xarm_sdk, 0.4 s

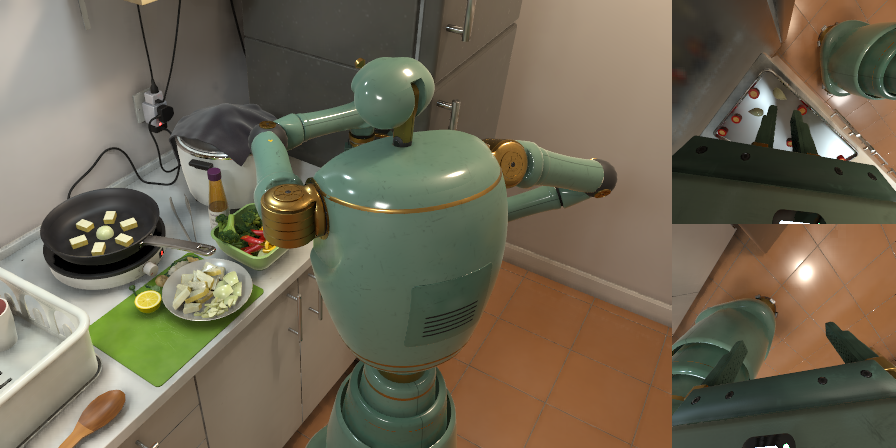R 182 -321 711, 0 0 -100, 0 -100 0, 110. L 454 -102 924, 0 0 -100, -88 47 0, 20. Base. Camera -798 551 1869, 71 -33 -61, -41 -91 1
right.set_servo_cartesian([182.0, -320.9, 710.8, 180.0, 0.0, 0.0])
right.set_gripper_position(850)
left.set_servo_cartesian([453.7, -102.2, 923.8, 179.8, 0.0, -118.1])
left.set_gripper_position(158)
base.move(0.0, 0.0, 0.0)

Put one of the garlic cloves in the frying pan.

right.set_servo_cartesian([181.9, -320.8, 710.8, 180.0, 0.0, 0.0])
left.set_servo_cartesian([456.9, -106.1, 920.8, 179.7, 0.1, -100.1])
base.move(0.0, 0.1, 0.0)
